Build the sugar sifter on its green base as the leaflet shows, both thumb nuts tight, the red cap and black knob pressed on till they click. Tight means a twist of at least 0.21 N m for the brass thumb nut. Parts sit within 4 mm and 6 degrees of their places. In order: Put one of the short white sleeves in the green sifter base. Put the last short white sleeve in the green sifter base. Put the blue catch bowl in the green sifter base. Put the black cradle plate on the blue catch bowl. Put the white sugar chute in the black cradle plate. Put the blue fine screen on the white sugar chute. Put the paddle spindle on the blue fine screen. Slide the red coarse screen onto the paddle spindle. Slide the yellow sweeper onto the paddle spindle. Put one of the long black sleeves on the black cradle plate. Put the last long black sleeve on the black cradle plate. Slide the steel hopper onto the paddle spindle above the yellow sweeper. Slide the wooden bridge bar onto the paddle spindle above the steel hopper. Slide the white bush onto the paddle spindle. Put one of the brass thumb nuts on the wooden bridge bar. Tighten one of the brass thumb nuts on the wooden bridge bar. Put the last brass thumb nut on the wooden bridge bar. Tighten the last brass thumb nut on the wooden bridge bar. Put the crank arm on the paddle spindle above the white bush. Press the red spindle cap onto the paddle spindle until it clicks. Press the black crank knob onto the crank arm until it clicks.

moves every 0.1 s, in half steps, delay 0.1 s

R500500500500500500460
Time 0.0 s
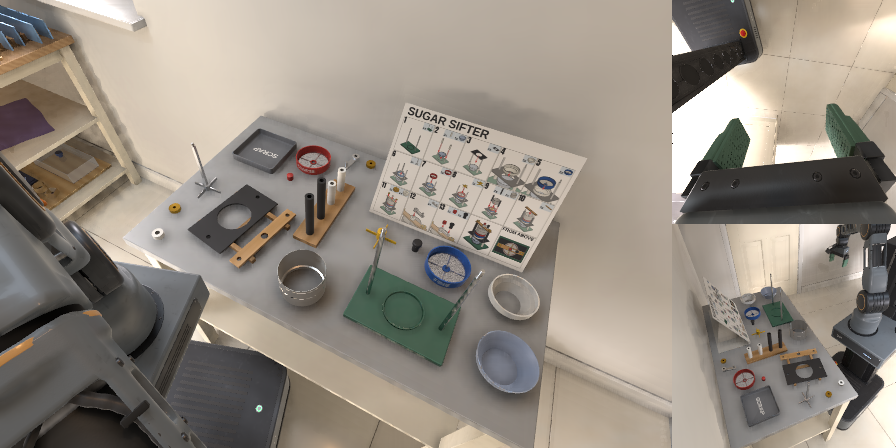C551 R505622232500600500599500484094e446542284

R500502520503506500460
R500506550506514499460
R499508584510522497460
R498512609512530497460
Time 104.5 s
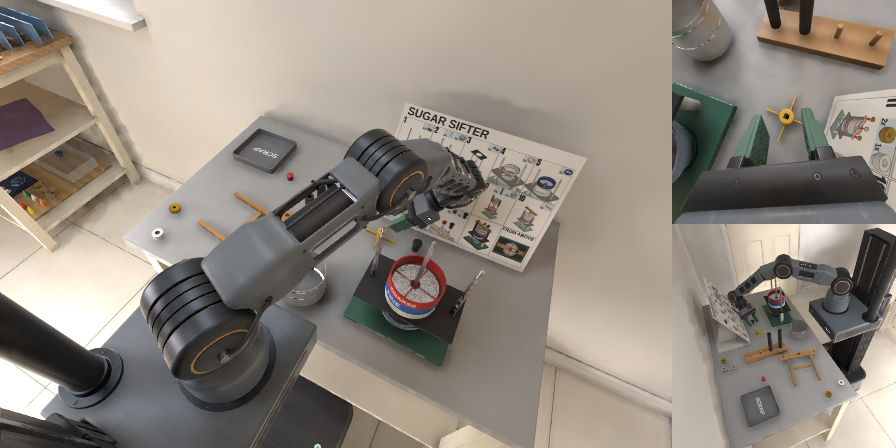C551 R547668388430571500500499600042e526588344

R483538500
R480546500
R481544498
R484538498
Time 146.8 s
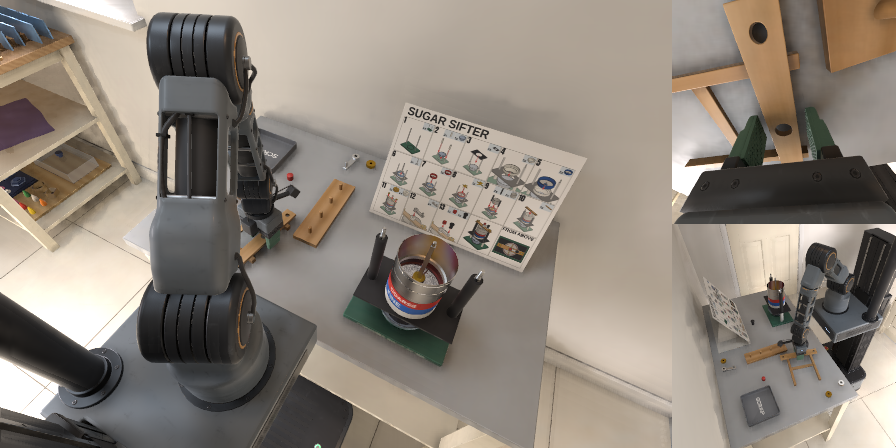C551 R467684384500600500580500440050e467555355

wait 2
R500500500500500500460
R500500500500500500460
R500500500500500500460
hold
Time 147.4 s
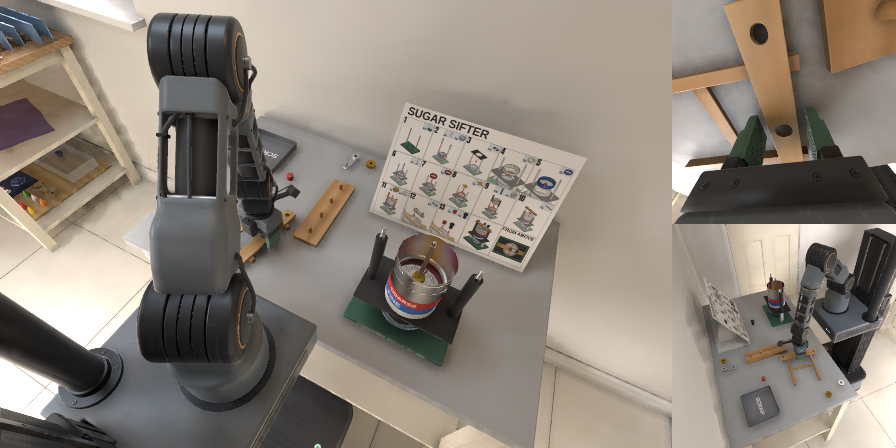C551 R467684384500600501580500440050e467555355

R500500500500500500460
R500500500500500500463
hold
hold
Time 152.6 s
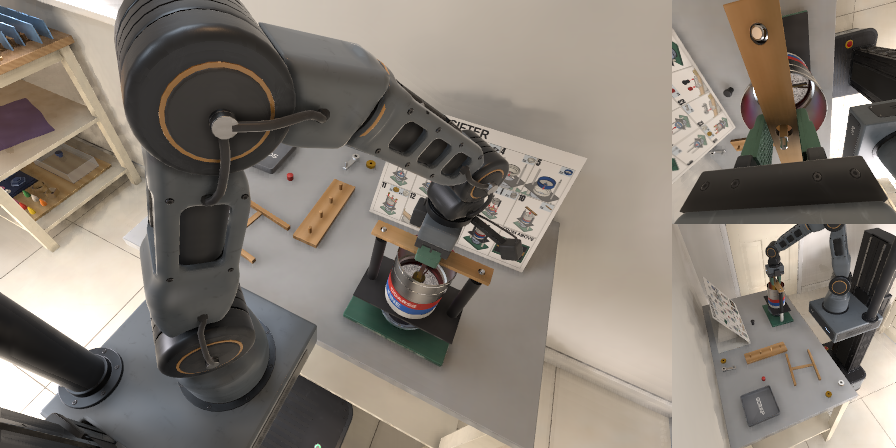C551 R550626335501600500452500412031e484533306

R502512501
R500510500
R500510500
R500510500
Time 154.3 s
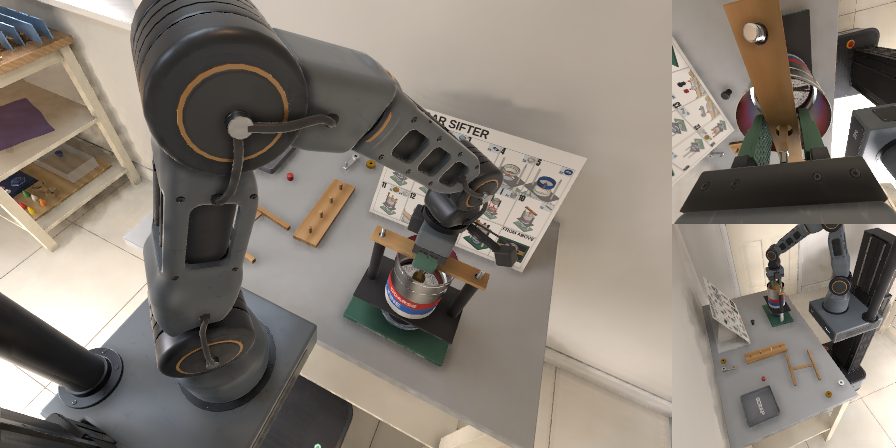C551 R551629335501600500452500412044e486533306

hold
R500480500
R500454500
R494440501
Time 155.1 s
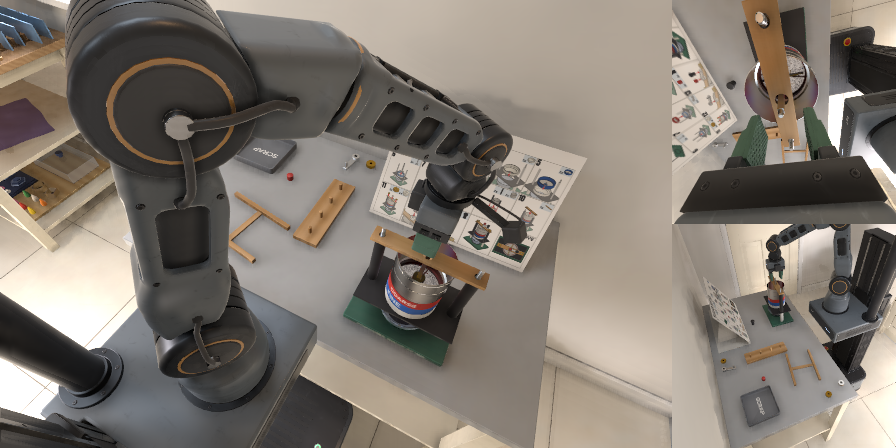C551 R546616336501600500452500412046e477531303

R390510537
R387516538
R384522538
R384530538502498501500
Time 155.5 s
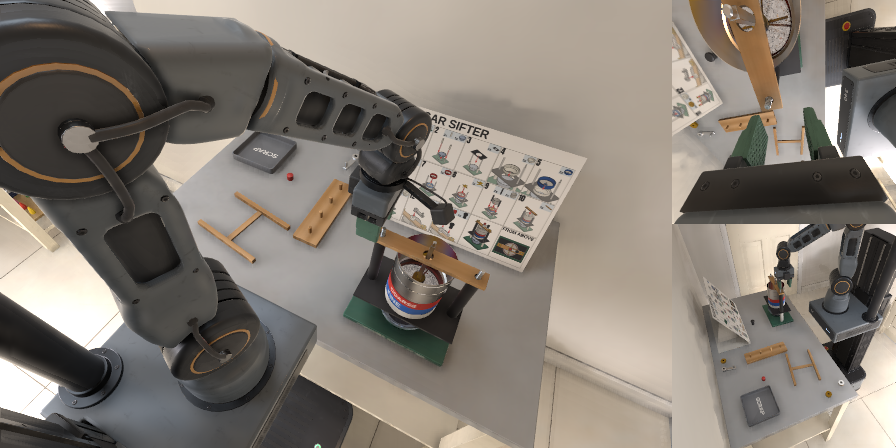C551 R523618344501600499452500412046e464530296

R387534538
R390540537
R391546536
R392550534
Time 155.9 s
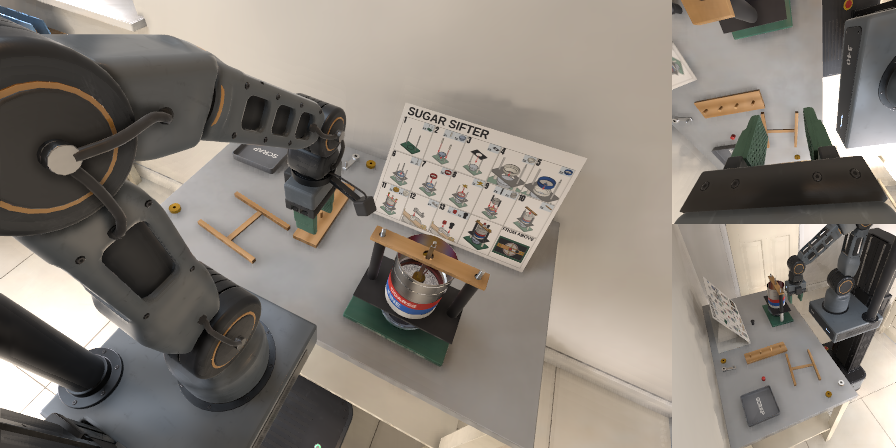C551 R497625353502600500453501412046e462531290

R391552536
R392552537
R392554537
R394552535500498503500
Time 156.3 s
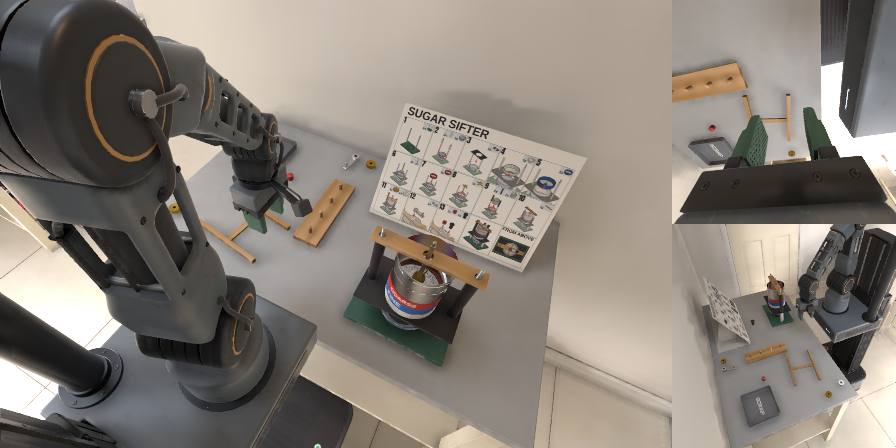C551 R473637360502600500453501412046e466530298

R394552535
R392554537
R392554537
R392554537
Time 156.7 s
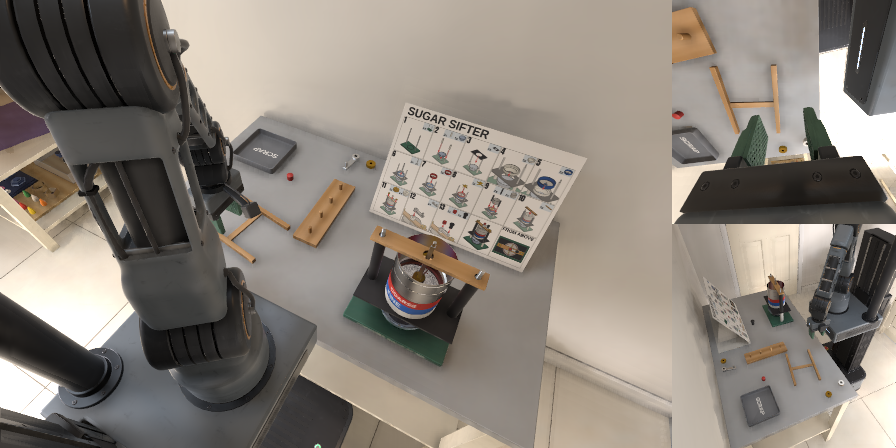C551 R450648368501600500454500411046e461533317

R394554535
R391554536
R392554537502498501500
R394552535
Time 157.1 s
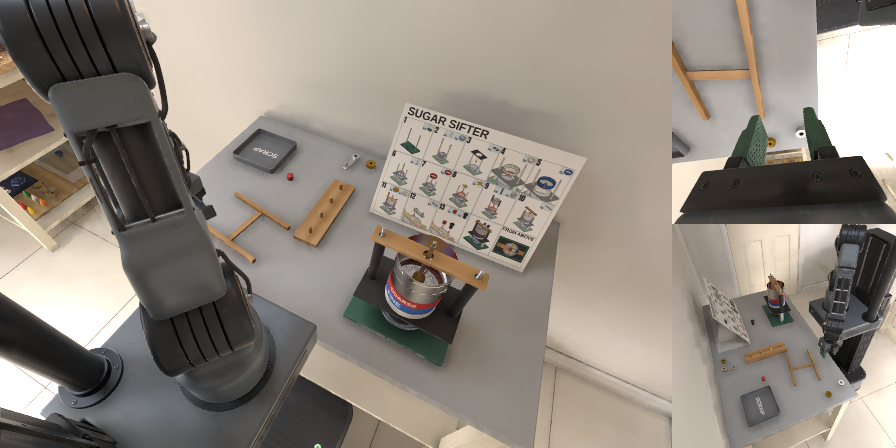C551 R426660376501600500454500411046e448541333

R398552533
R414544528
R436534522
R462520514
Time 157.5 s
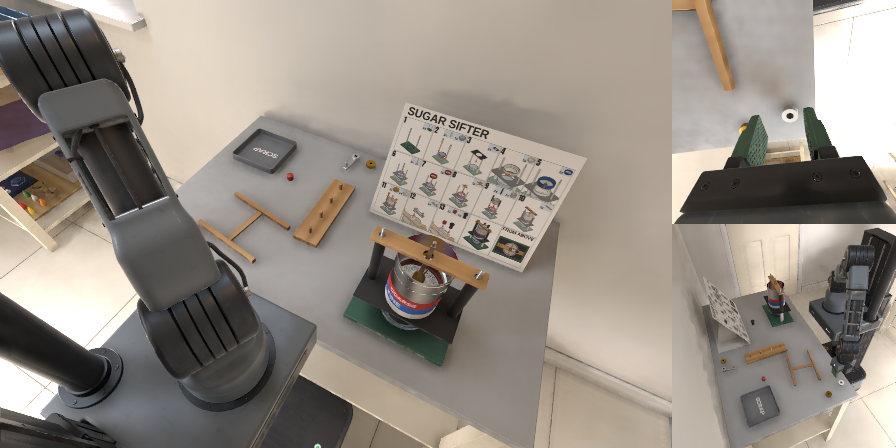C551 R405670383501600500455500411046e434553342

hold
hold
hold
R500526500
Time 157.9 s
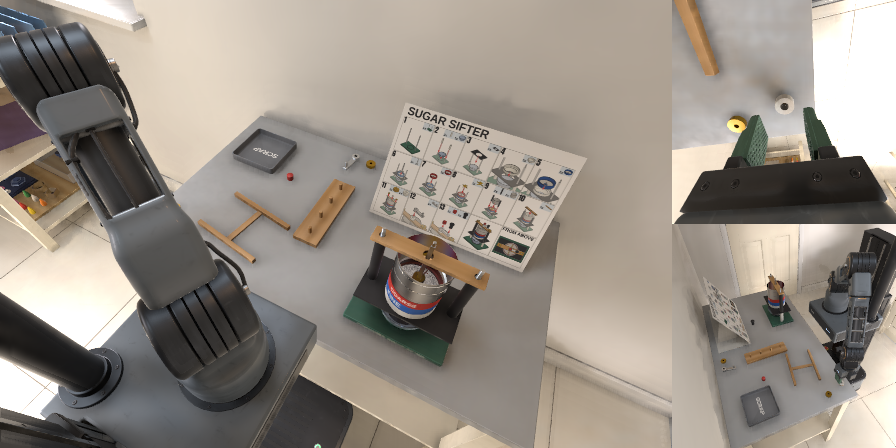C551 R400673385501600500455500411046e431556344

R498552499502500501500
R498556499
R500544500
R500524500
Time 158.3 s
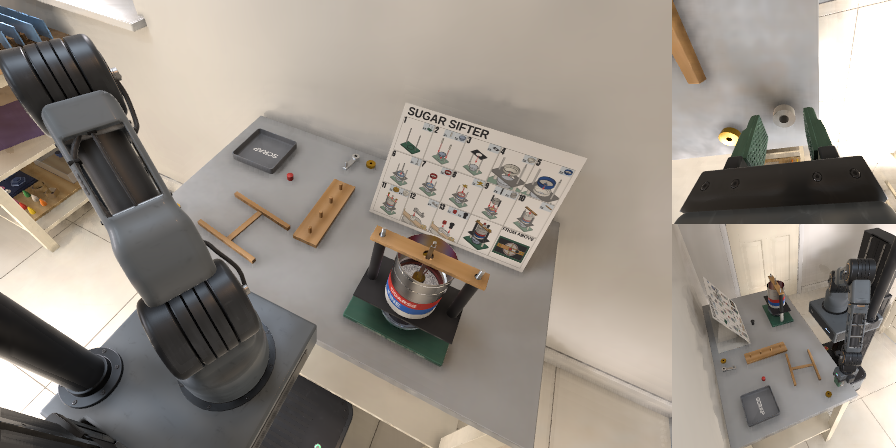C551 R399681385500600501455501411046e428561347

R500508500
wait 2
R502500501500500500460
R500498500500500500460
R500498500500500500460
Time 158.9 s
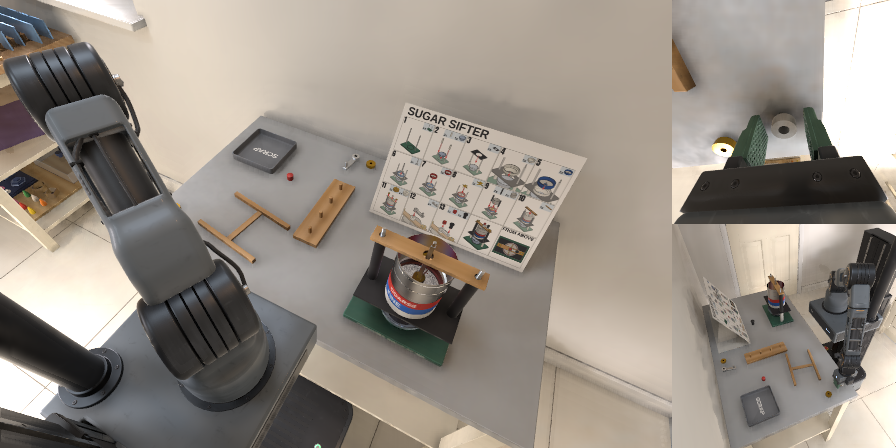C551 R400685385500600501455501411046e427564348

R500500500
R500500500500500500460
R500500500
hold
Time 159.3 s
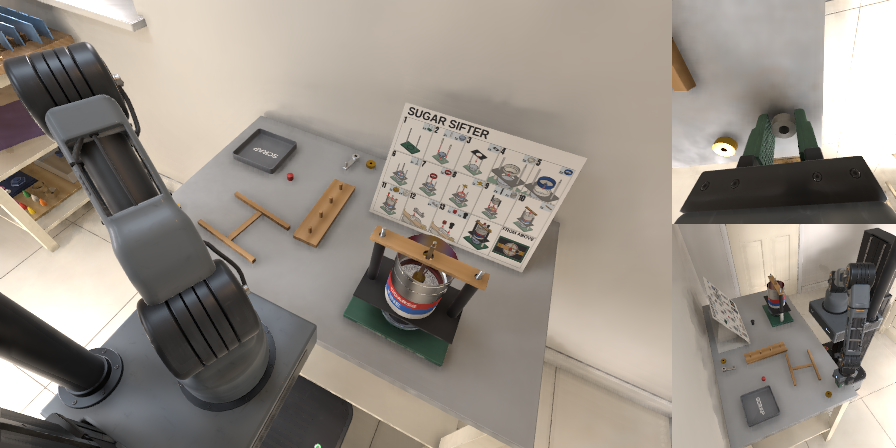C551 R399685385500600501455501411026e427563348

hold
R504486498
R510460497
R533444490
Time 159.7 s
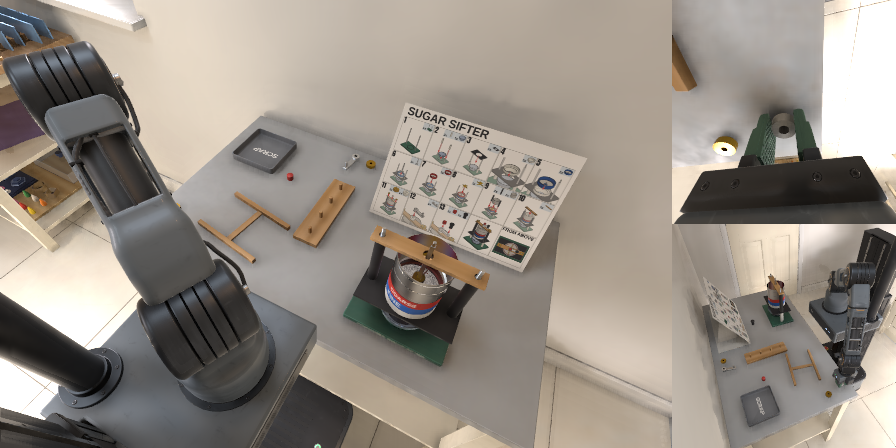C551 R400683385500600501455501411025e427562348

R563442480
R586444472
R594444468
R597444468498502499500
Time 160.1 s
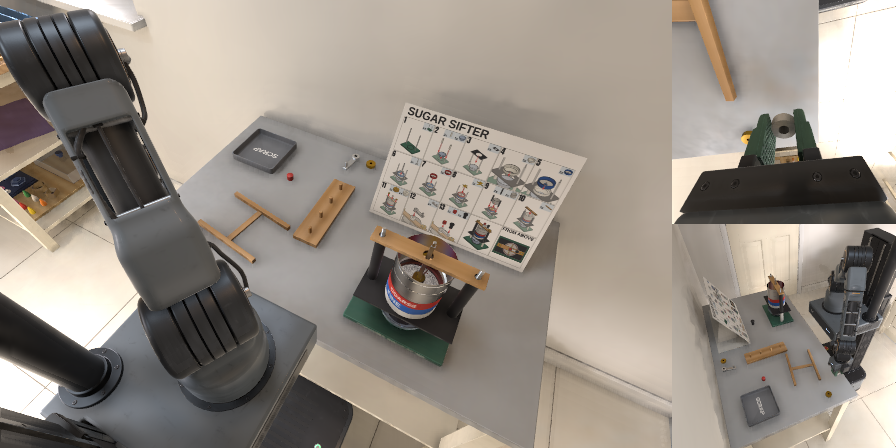C551 R412671381500600501455501411025e437550341

R596444469
R597444468
R597444468
R597444468
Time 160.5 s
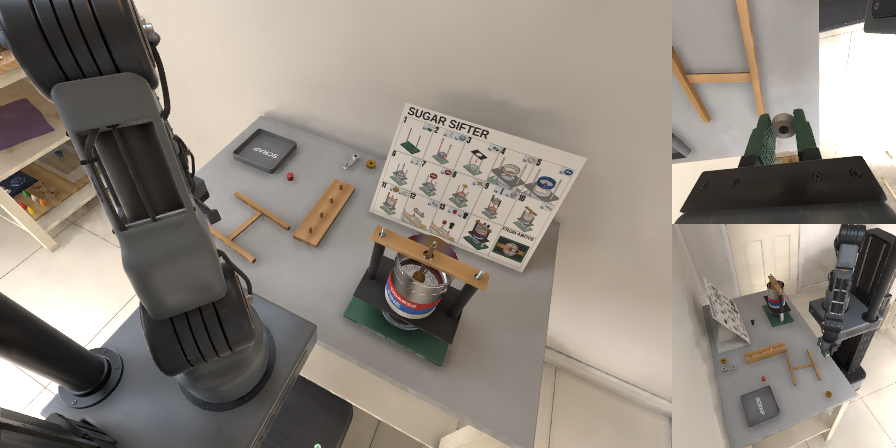C551 R436657373499600501454501411025e456536326

R598442469
R598442469
R597444468
R597444468498502499500
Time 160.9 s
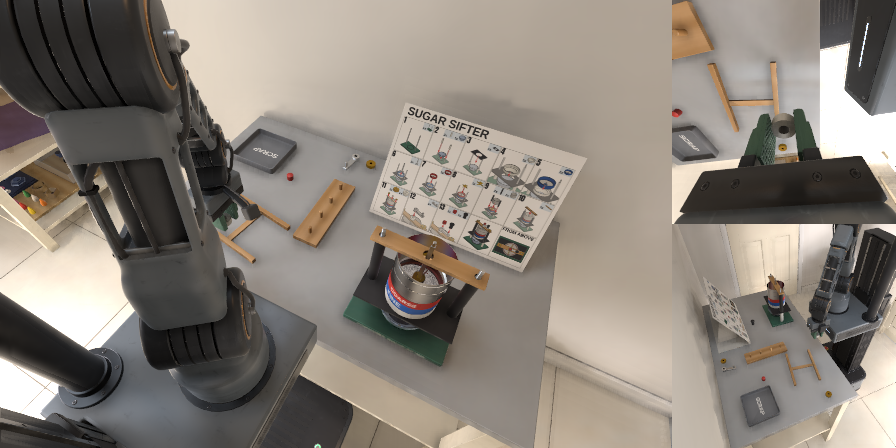C551 R455646367499600501454501411025e464532312

R597444468
R597444470
R597442470
R598442469
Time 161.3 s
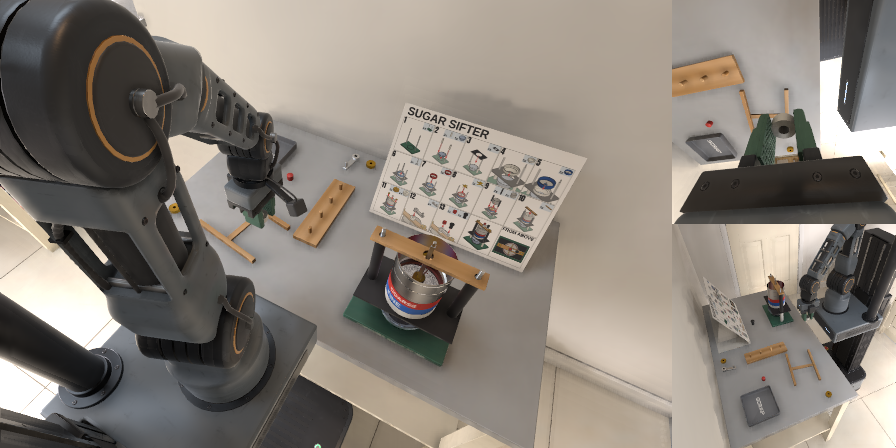C551 R479632359499600501453501412025e464530291

R598444469
R600448467
R604454468
R607460468
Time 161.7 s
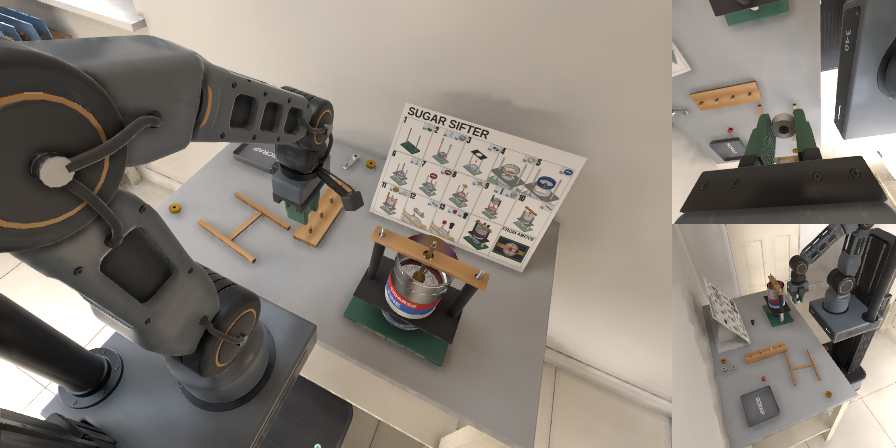C551 R501620351499600501453501412025e460531289

R608466466498502499500
R609474464
R612480464
R611488466
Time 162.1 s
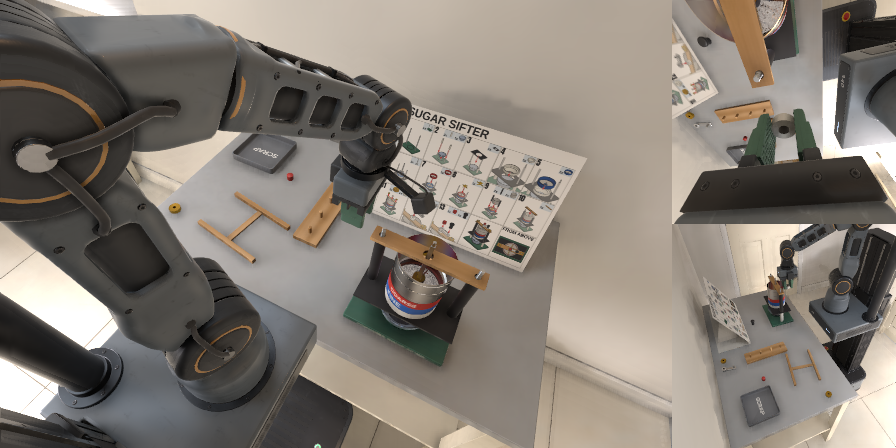C551 R521613344499600501452501412025e462530294

R611494466
R600498467
R576500475
R549500484
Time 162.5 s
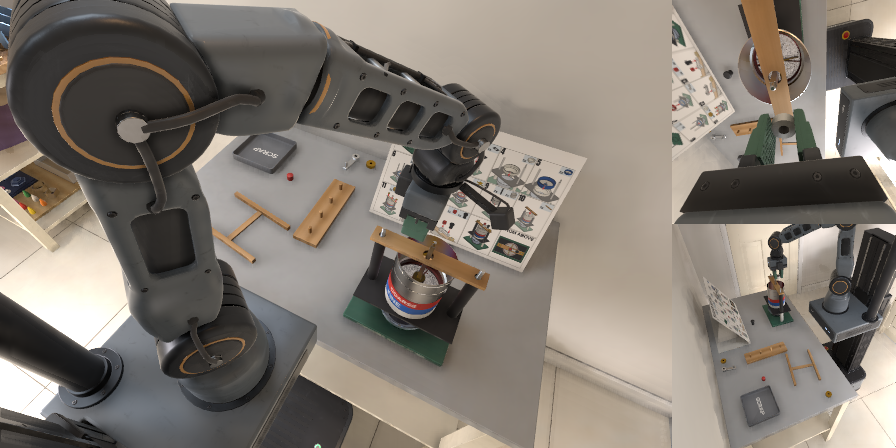C551 R546611336499600500452500412025e477531302

R522500494
hold
hold
R500502500
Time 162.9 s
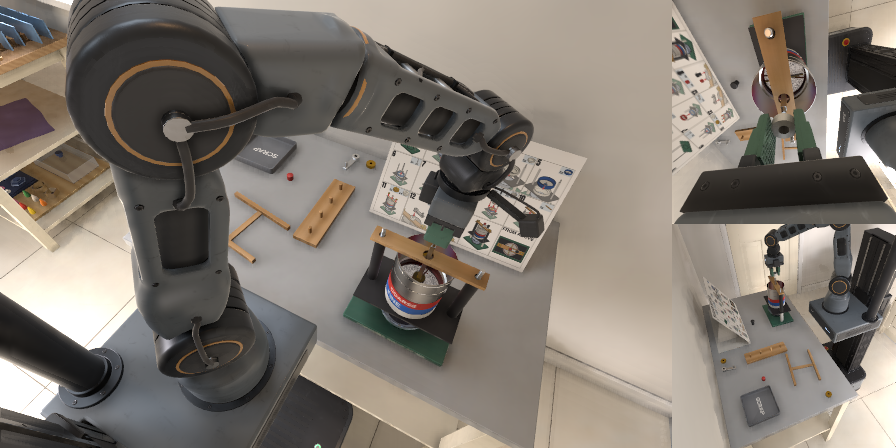C551 R551611335500600500452500412025e478531303

R500506500
R500508500
R500510500
R500510500
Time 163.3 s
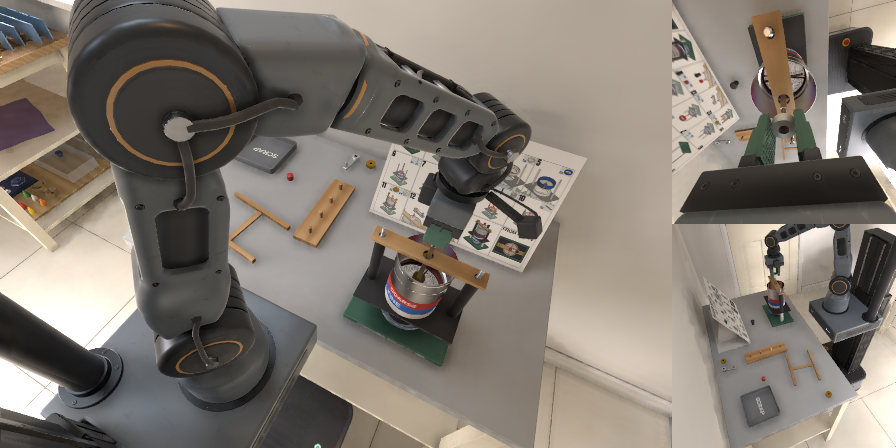C551 R551613335500600500452500412025e479532303

R500510500
R500510500
R500510500
R500512500
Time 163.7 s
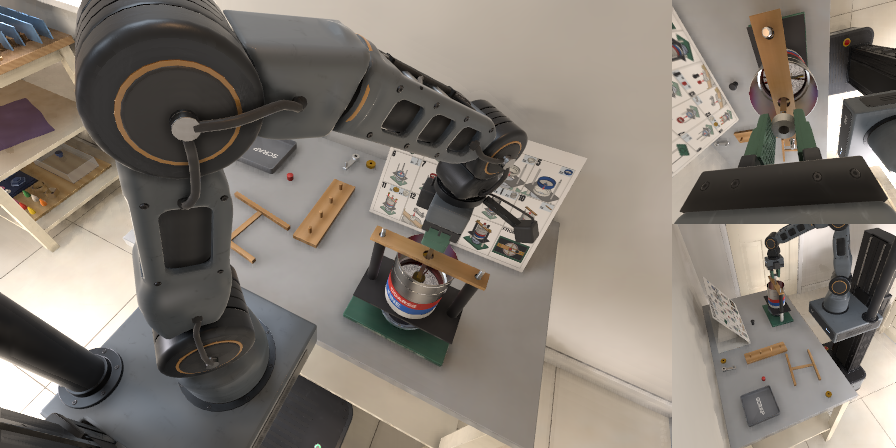C551 R551615335500600500452500412025e479532303

R500512500
R500510500
R500510500
R500510500
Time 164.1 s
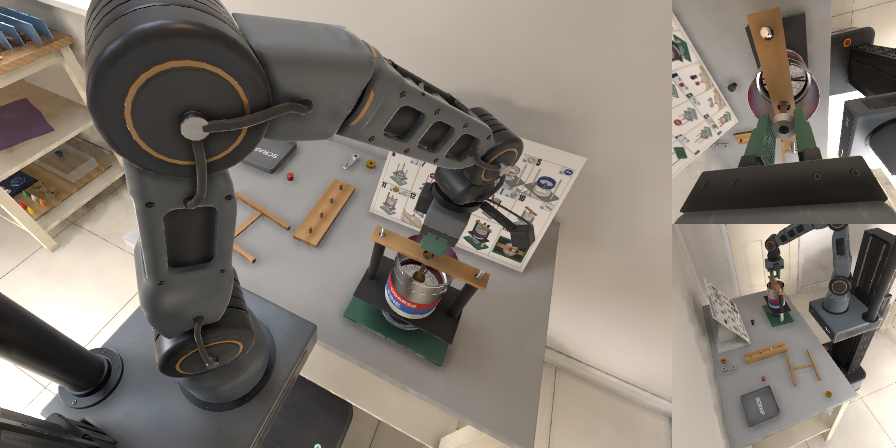C551 R550618335500600500452500412025e481532304

R500510500
R500510500
R499510502
R499510502
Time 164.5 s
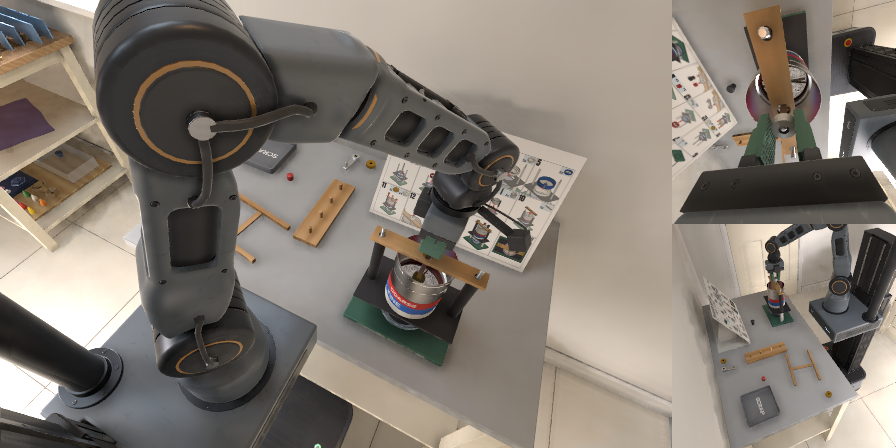C551 R551620335500600500452500412025e481532304

R500512500
R500512500
R500510500
R500508500
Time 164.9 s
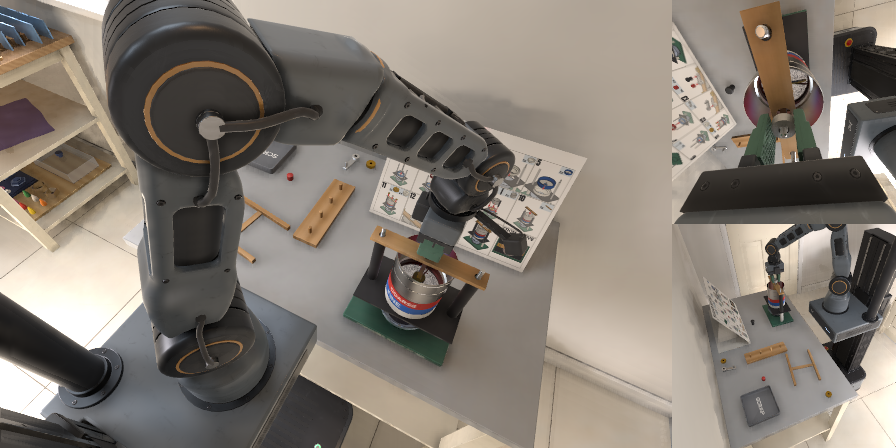C551 R550623335500600500452500412025e483532305

R500510500
R500512500
R500510500
R500510500
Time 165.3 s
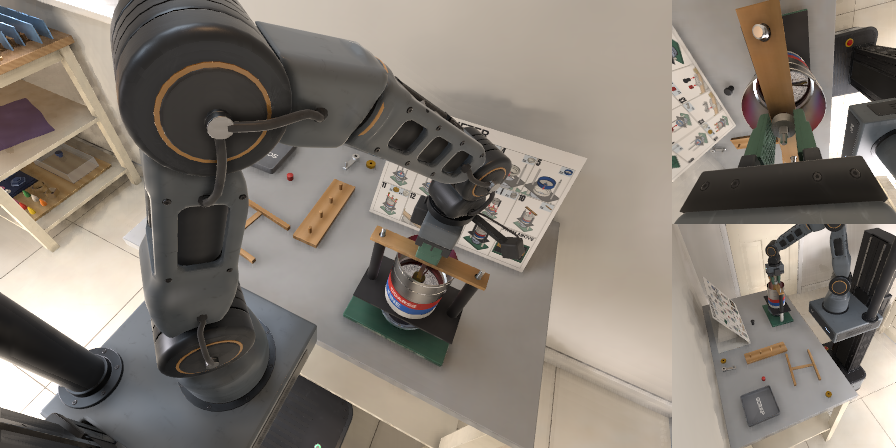C551 R550625335500600500452500412025e483533305

R500512500
R500512500
R500500500
hold
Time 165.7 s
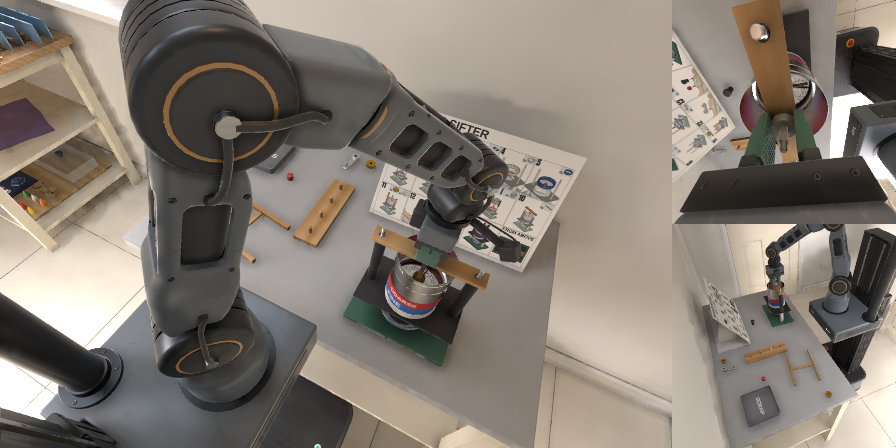C551 R550626335500600500452500412025e484533306

hold
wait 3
R500500500500500500523
hold
hold
